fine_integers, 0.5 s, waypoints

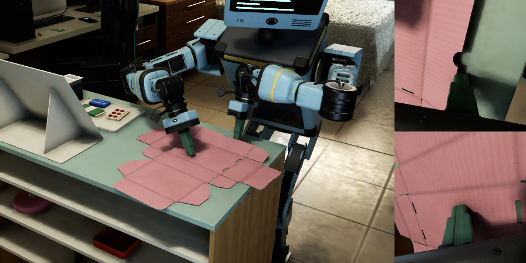R 563 -57 16, 18 49 -85, -9 -85 -51, 0. L 402 25 22, 27 -1 -96, -96 11 -27, 0. Base. Camera 1686 597 726, -78 -44 -44, -50 86 3
56313,-5740,1587,-25960,1852,-2018,0,40186,2535,2219,-19486,21862,-2787,0,0,0,0

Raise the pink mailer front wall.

56039,-5652,385,-26109,1694,-1951,0,43785,2323,4719,-19494,21814,-2849,0,12,10,-2
